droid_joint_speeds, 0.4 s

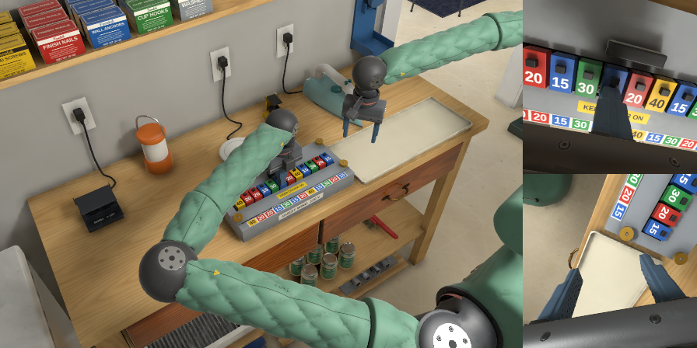R joints 129 35 -108 116 -59 82 127, 618 -56 182, 0 0 -100, 81 59 0, 70. L joints 112 47 -103 115 -75 87 -116, 685 173 80, 0 0 -100, -2 -100 0, 0. Torso joints 513. Base. Camera -66 719 1066, 59 -37 -72, -56 -83 -3

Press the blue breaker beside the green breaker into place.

[0.01, 0.00, 0.00, 0.01, 0.00, 0.00, 0.01, 0.36, 0.16, 0.02, 0.05, -0.03, 0.16, 0.12, -0.04, 1.00, 0.000, 0.000, 0.000, 0.000]
